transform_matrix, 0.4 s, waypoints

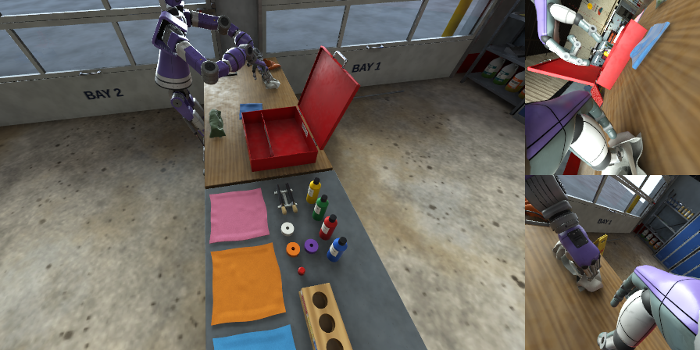R 513 -185 1012, 0 -1 -100, 90 43 -1, 28, tips 15 17 124, 15 76 126, 6 44 74, -10 40 66. L 600 -59 908, 44 -27 -86, 0 95 -30, 5, tips 15 -32 123, 16 -62 124, 6 -43 73, -10 -40 65. Base. Camera 277 -1669 1734, 10 64 -76, 98 -18 -2
right matrix: -0.430 0.903 -0.002 0.513 0.903 0.430 -0.008 -0.185 -0.006 -0.005 -1.000 1.012; gripper: 0.028; thumb: 0.015 0.017 0.124; index: 0.015 0.076 0.126; middle: 0.006 0.044 0.074; ring: -0.010 0.040 0.066
left matrix: -0.900 0.003 0.436 0.600 -0.128 0.954 -0.272 -0.059 -0.417 -0.301 -0.858 0.908; gripper: 0.005; thumb: 0.015 -0.032 0.123; index: 0.016 -0.062 0.124; middle: 0.006 -0.043 0.073; ring: -0.010 -0.040 0.065
base: 0.000 0.000 0.000

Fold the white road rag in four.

right matrix: -0.430 0.903 -0.002 0.513 0.903 0.429 -0.008 -0.185 -0.006 -0.005 -1.000 1.013; gripper: 0.027
left matrix: -0.904 -0.003 0.427 0.600 -0.127 0.957 -0.262 -0.060 -0.408 -0.291 -0.865 0.908; gripper: 0.001; thumb: 0.015 -0.037 0.122; index: 0.016 -0.058 0.123; middle: 0.006 -0.044 0.073; ring: -0.010 -0.040 0.067
